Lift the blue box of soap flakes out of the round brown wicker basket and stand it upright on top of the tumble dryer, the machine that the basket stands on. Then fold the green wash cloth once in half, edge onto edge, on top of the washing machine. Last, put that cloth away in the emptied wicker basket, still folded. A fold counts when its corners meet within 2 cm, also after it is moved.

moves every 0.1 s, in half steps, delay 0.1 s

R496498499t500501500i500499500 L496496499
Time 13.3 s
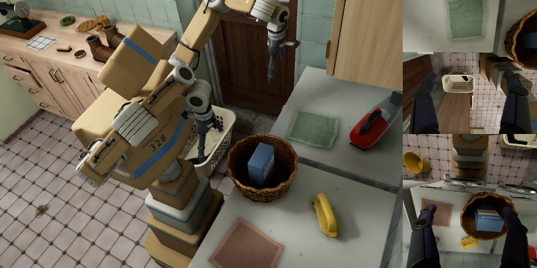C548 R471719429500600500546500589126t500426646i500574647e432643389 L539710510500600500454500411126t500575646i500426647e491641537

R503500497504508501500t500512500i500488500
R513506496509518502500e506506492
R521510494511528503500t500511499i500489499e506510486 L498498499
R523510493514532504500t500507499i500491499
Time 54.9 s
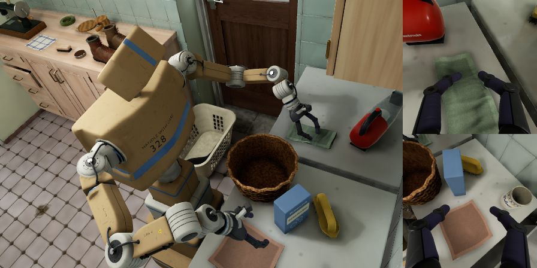C548 R502738357557579524538500408078t500452646i500547647e415702331 L574779476547572448426500433031t500524646i500477646e496740543

L546498493497504497500
L524498495
L506496498499500498500
hold
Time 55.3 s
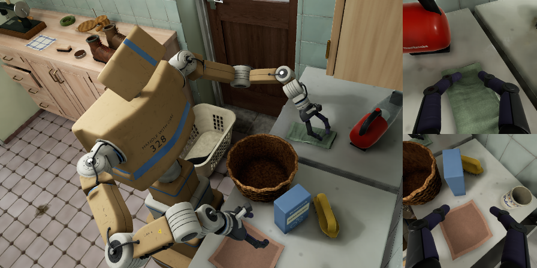C548 R502738357557579524538500408078t500452646i500547647e415702331 L583779475546570446424500435031t500524646i500477646e502736538

hold
L495508497500492500500
L493520491500484500500
L493526491500486500500
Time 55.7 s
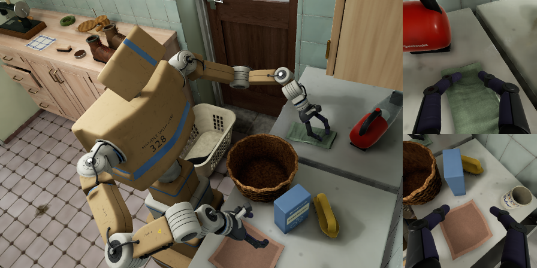C548 R502738357557579524538500408078t500452646i500547647e415702331 L583780474548570448427500432031t500524646i500477646e501737538

L495526495499492498500
L496524499499496498500
L496518501
hold
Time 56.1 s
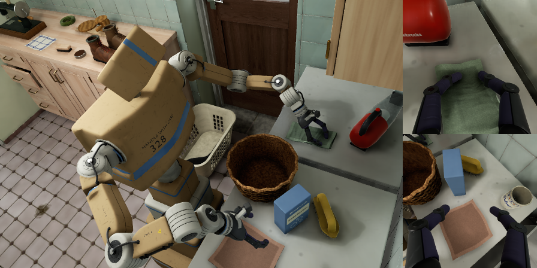C548 R502738357557579524538500408078t500452646i500547647e415702331 L582786474552570450430500428031t500524646i500477646e498741537

L496502501
Li500500501
hold
Lt500495500i500504501
Li500505500
Lt500495500i500506500
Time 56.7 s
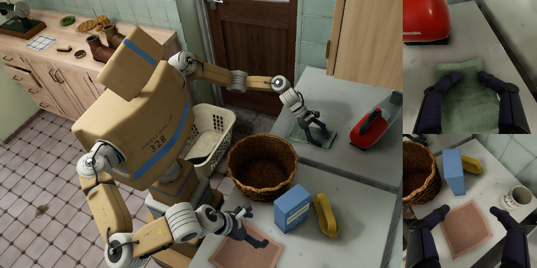C548 R502738357557579524538500408078t500452646i500547647e415702331 L582786474552569450431500428029t500523646i500477647e498742537

Lt500495500i500506500
Lt500495500i500506500
Lt500495500i500506500
Lt500495500i500506500
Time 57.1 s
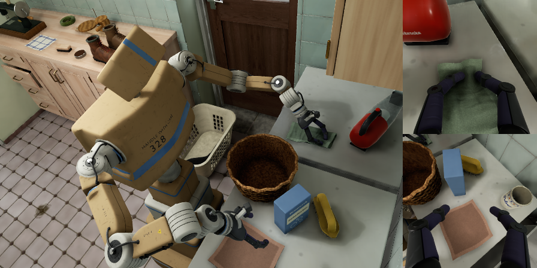C548 R502738356557579524538500408078t500452646i500547647e415702331 L582786474552569450431500428018t500517646i500483647e498742537

Lt500495500i500506500
Lt500495500i500506500
Lt500494500i500507500
Lt500494499i500507499
